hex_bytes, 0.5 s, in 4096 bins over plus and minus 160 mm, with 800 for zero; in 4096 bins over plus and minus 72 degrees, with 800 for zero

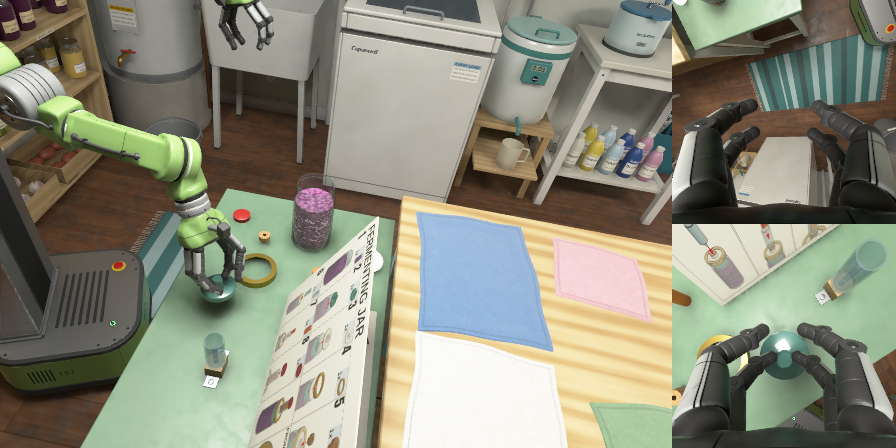R -143 717 613, 33 89 -30, -66 0 -75, 30, tips 18 -23 147, 18 23 147, -18 16 146, -18 -16 146. L -164 470 1186, 24 97 -6, -88 24 40, 60, tips 18 38 147, 18 -37 146, -18 -37 146, -18 37 146. Base. Camera 802, 7 66 74, 99 -11 0

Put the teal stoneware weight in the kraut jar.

9103614878998086E4C1E8008008008008008008008008008008008007FE7FE80380080080085A800800800800800800800800800800800800800800800
